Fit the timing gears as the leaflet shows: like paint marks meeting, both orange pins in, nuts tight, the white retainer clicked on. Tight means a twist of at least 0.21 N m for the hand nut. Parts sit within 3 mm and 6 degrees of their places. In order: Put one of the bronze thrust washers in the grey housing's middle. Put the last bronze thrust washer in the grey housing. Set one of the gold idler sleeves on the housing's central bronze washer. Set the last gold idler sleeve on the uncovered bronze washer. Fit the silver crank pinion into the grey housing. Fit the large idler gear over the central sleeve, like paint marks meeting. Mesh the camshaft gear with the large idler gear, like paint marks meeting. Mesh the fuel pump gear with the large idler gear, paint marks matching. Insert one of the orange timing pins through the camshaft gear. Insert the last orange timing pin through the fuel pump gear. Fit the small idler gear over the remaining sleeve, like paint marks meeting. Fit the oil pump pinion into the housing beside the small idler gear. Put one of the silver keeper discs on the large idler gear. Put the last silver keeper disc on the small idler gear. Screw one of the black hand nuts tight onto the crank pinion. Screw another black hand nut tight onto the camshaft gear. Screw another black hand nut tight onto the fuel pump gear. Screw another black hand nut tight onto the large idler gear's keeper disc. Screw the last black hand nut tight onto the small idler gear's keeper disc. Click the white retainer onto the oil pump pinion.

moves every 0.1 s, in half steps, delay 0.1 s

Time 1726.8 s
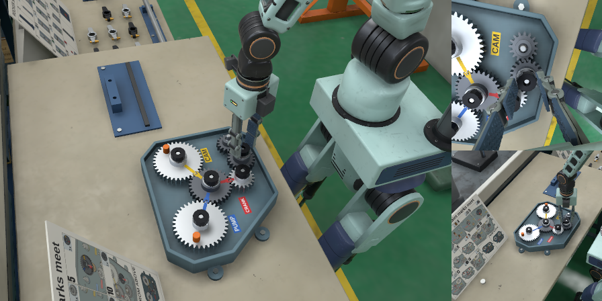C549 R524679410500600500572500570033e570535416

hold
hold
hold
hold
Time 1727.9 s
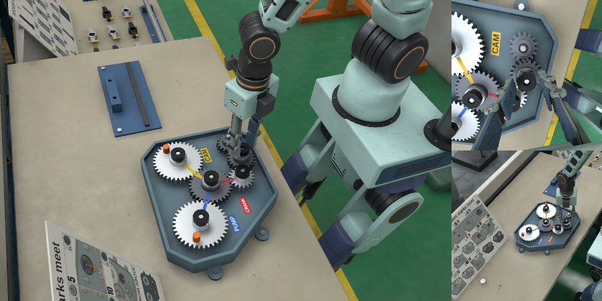C549 R524679410500600500572500570040e570535416

hold
hold
hold
hold
R500500500500500500478
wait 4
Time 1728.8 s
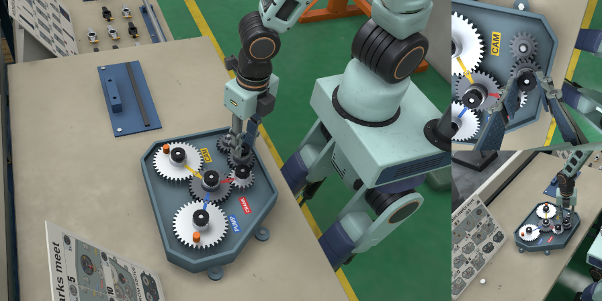C549 R524679410500600500572500570032e570535417

hold
hold
hold
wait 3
R500500500500500500515
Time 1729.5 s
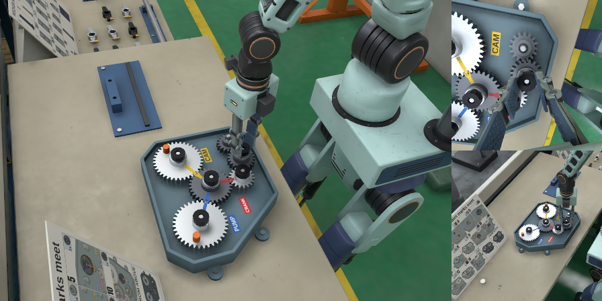C549 R524679410500600500572500570031e570535416

R500500500500500500509
hold
hold
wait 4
R500500500500500500478
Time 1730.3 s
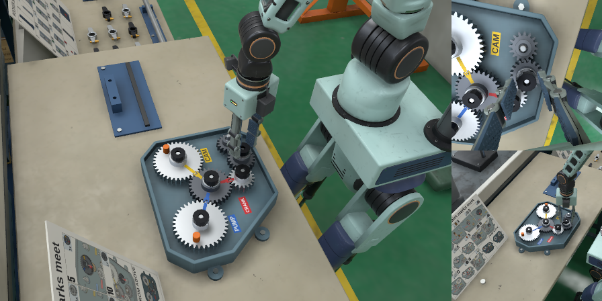C549 R524679410500600500572500570041e570535416

hold
hold
hold
hold
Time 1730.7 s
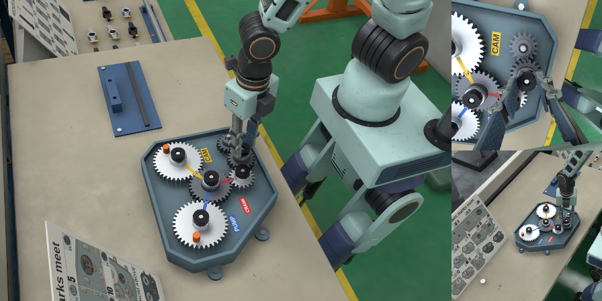C549 R524679410500600500572500570032e570535416

hold
hold
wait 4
R500500500500500500515
R500500500500500500509
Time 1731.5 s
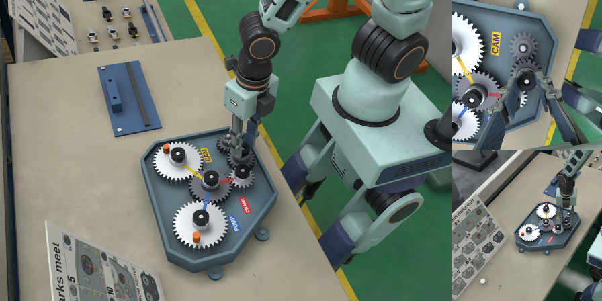C549 R524679410500600500572500570031e570535416

hold
hold
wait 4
R500500500500500500478
hold
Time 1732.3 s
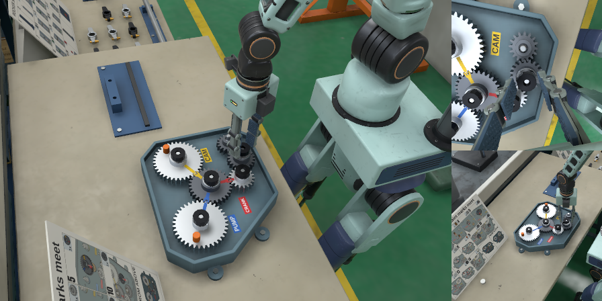C549 R524679410500600500572500570041e570535416

hold
hold
hold
hold
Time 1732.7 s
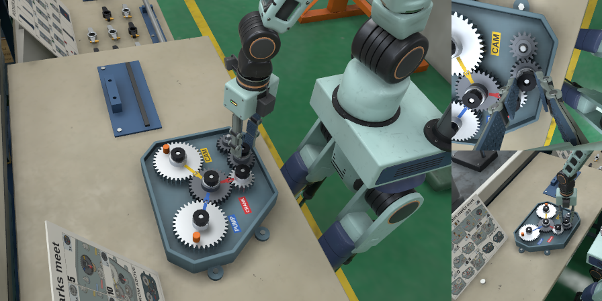C549 R524679410500600500572500570032e570535416

hold
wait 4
R500500500500500500515
R500500500500500500509
hold
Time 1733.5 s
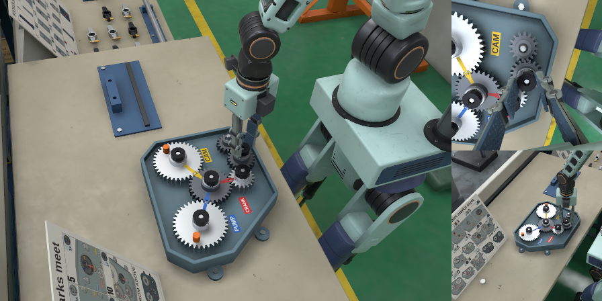C549 R524679410500600500572500570036e570535416

hold
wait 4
R500500500500500500478
hold
hold
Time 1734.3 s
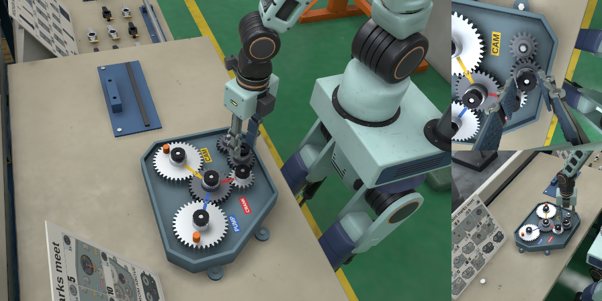C549 R524679410500600500572500570035e570535416

hold
hold
hold
hold
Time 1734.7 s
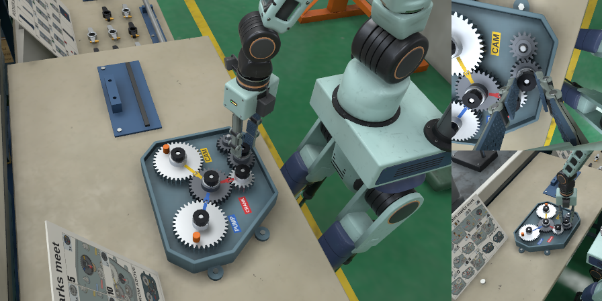C549 R524679410500600500572500570031e570535416

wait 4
R500500500500500500514
R500500500500500500509
hold
hold
hold
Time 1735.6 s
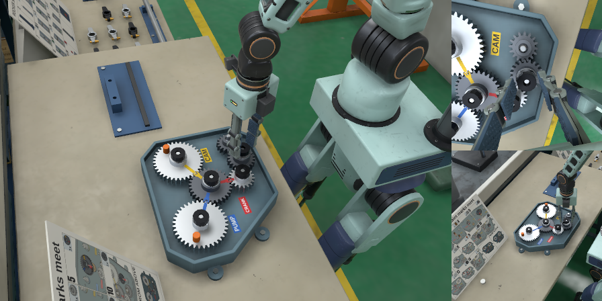C549 R524679410500600500572500570041e570535416

hold
hold
hold
R500500500500500500478
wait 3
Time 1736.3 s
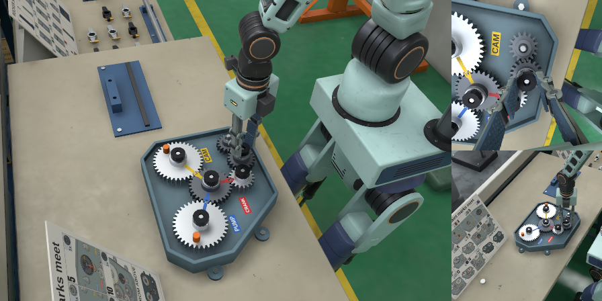C549 R524679410500600500572500570032e570535416

hold
hold
hold
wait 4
R500500500500500500515
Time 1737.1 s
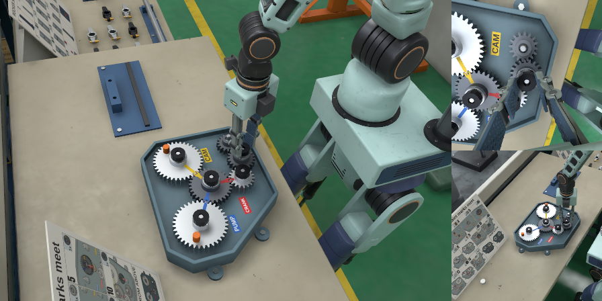C549 R524679410500600500572500570031e570535416

R500500500500500500509
hold
hold
hold
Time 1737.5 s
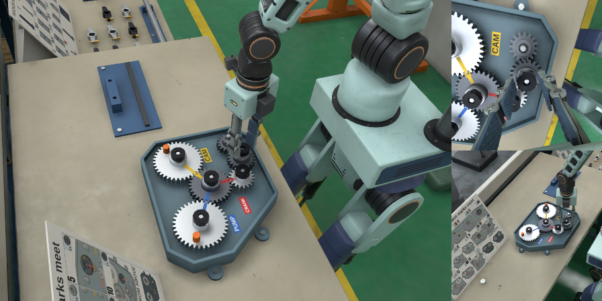C549 R524679410500600500572500570041e570535416

hold
hold
hold
R500500500500500500478
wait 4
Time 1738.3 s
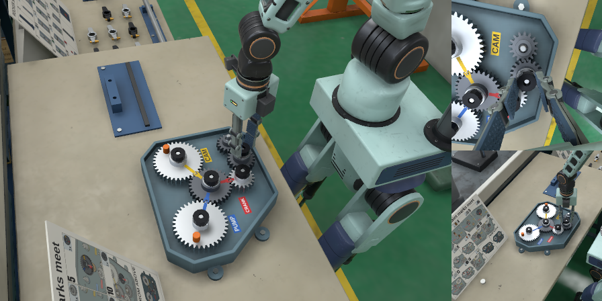C549 R524679410500600500572500570032e570535416

hold
hold
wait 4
R500500500500500500514
R500500500500500500509
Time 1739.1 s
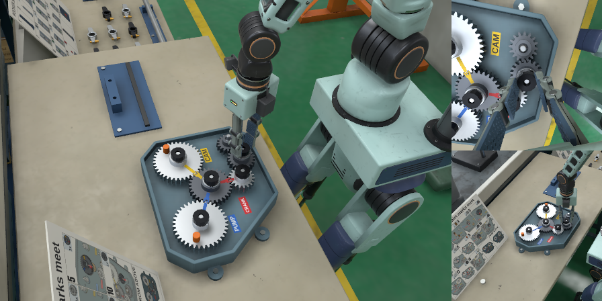C549 R524679410500600500572500570031e570535416

hold
hold
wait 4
R500500500500500500478
hold
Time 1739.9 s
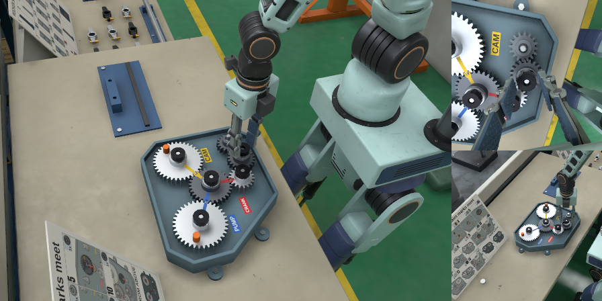C549 R524679410500600500572500570041e570535416

hold
hold
hold
hold
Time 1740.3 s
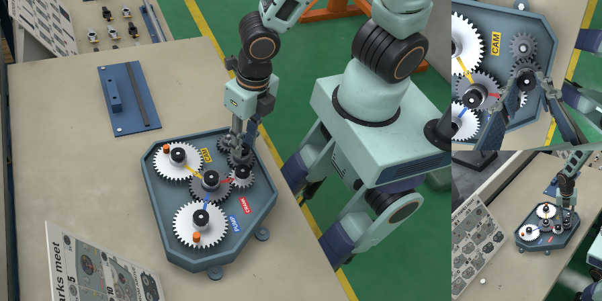C549 R524679410500600500572500570032e570535416

hold
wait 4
R500500500500500500514
R500500500500500500509
hold
